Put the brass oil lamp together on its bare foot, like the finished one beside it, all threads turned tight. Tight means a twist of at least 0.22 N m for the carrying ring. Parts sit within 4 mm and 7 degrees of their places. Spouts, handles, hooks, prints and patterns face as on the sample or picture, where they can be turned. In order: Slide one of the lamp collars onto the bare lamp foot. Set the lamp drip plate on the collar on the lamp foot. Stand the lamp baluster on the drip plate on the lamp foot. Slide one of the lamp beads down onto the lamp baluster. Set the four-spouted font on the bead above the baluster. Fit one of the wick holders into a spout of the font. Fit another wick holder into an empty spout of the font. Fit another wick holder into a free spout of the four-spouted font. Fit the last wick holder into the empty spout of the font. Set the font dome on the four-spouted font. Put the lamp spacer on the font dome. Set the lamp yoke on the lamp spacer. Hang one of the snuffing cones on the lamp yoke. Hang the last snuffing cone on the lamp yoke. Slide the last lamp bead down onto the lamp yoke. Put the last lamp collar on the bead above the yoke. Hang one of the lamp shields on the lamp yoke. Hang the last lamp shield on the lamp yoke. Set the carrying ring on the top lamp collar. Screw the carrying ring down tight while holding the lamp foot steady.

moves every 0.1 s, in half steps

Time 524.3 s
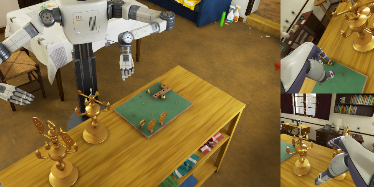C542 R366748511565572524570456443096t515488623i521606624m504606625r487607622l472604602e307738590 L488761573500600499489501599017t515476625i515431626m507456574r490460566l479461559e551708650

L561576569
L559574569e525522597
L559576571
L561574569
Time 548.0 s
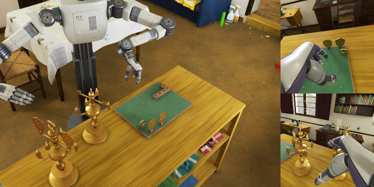C542 R366748511565572524570456443096t515488623i521606624m504606625r487607622l472604602e307738590 L501778586483591462410500543036t515489625i515418626m507456574r490460566l478461559e553724662

L568552578498474500500
L568552578498474500500
L568552578500476502500
L568552578498476502500
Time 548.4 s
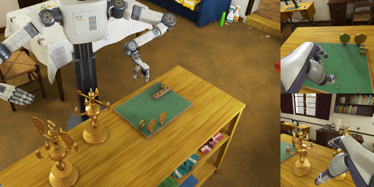C542 R366748511565572524570456443096t515488623i521606624m504606625r487607622l472604602e307738590 L514788601489590459403500526036t515489625i515418626m507456574r490460566l478461559e555724680

L568552576498476500500
L568554578498474500500
L568552576498474500500
L568552578498476500500
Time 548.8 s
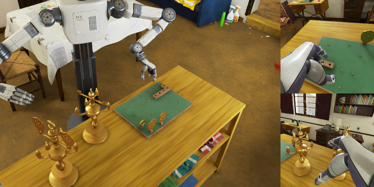C542 R366748511565572524570456443096t515488623i521606624m504606625r487607622l472604602e307738590 L528799617496590456400500509036t515489625i515418626m507456574r490460566l478461559e555722695

L568552578498476500500
L568552578498476500500
L561546569498478500500
L548536554500482500500
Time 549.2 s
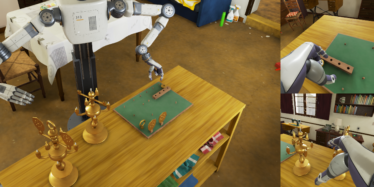C542 R366748511565572524570456443096t515488623i521606624m504606625r487607622l472604602e307738590 L542809632504589454400501493036t515489625i515418626m507456574r490460566l478461559e554718704

L536528540500486500500
L532524536500488500500
L529524533500488500500
L523522525500490500500e497504512
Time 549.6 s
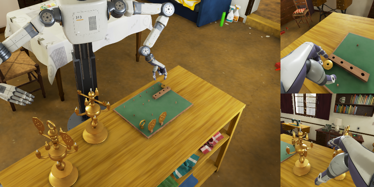C542 R366748511565572524570456443096t515488623i521606624m504606625r487607622l472604602e307738590 L549814640508589455401500484036t515489625i515418626m507456574r490460566l478461559e553717707

L518522516498494500500e492516517
L517520514500494500500e492516521
L517520514500494500500e490518521
L517520514500494500500e492516515
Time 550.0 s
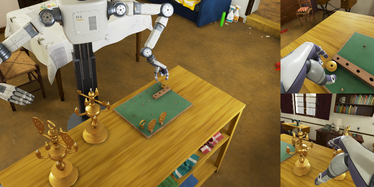C542 R366748511565572524570456443096t515488623i521606624m504606625r487607622l472604602e307738590 L552818643510589455402500480036t515489625i515418626m507456574r490460566l478461559e552720710

L517520514498494500500e492516513
L515524506e491524511
L512532499500496500500e489534511
L509530493
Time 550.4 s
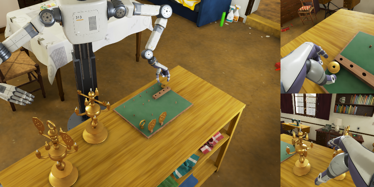C542 R366748511565572524570456443096t515488623i521606624m504606625r487607622l472604602e307738590 L555823644511588454403500477036t515489625i515418626m507456574r490460566l478461559e550724713

hold
hold
hold
L502514496
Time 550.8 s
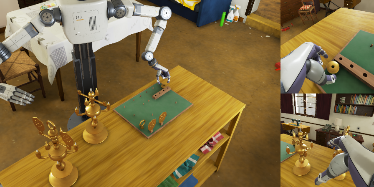C542 R366748511565572524570456443096t515488623i521606624m504606625r487607622l472604602e307738590 L556825643511588454403500476036t515489625i515418626m507456574r490460566l478461559e549727713

L505530491
L506536487
L506528487
L503516492
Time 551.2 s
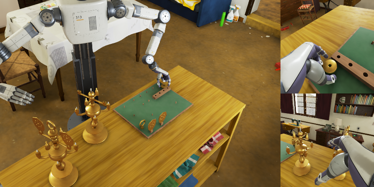C542 R366748511565572524570456443096t515488623i521606624m504606625r487607622l472604602e307738590 L557831641511588454403500476036t515489625i515418626m507456574r490460566l478461559e548733712

hold
hold
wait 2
Lt499495500i500504500
hold
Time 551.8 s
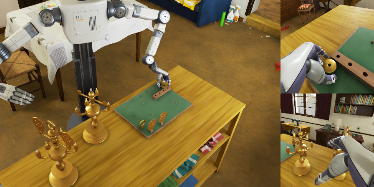C542 R366748511565572524570456443096t515488623i521606624m504606625r487607622l472604602e307738590 L557831641511588454403500476035t516488625i515419626m507456574r490460566l478461559e548734712

Li500505500
Lt499496500i500506500
Lt499496500i500507500
Lt499496500i500507500
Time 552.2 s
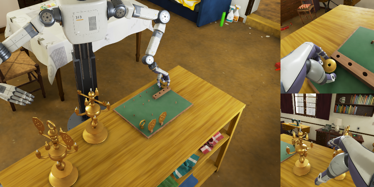C542 R366748511565572524570456443096t515488623i521606624m504606625r487607622l472604602e307738590 L557831641511588454403500476028t516485625i515426626m507456574r490460566l478461559e548734712

Lt499495499i500502499
Lt499495499
Lt499497500i500507499
Lt500492499i501513498m500500498r500500498l501500499
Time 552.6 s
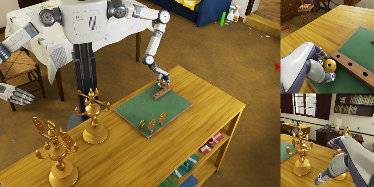C542 R366748511565572524570456443096t515488623i521606624m504606625r487607622l472604602e307738590 L557831641511588454403500476025t516483625i515428626m507456574r490460566l478461559e548734712

L500492500t500491499i502514498m500500497r500500497l501500497
L498476500m500500497r500500497
L498450496t500489498i501512497m500500497r500500497l500500498
L493424491500502500500t501487498i501513497m500500497r500500497l500500498
